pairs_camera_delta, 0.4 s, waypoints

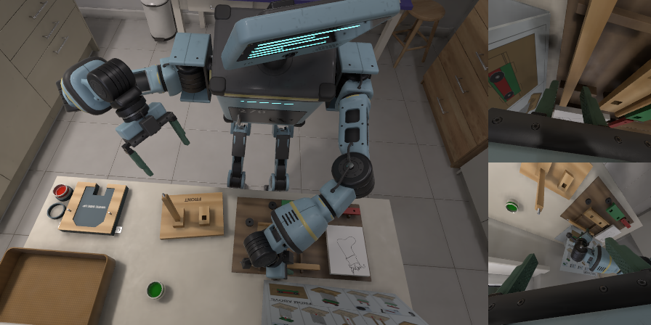R -193 -18 689, 41 74 53, 65 -64 40, 110. L 143 325 875, 49 47 73, 6 -86 51, 36. Base. Camera 973, 1 -51 -86

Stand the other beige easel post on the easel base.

R: position x=-1 y=-1 z=+1 rotation rx=+0.0 ry=+0.1 rz=-0.1 | L: position x=+0 y=+9 z=+15 rotation rx=+0.3 ry=+0.2 rz=-0.6 | base forward=+0 left=+0 turn_left=+0.0
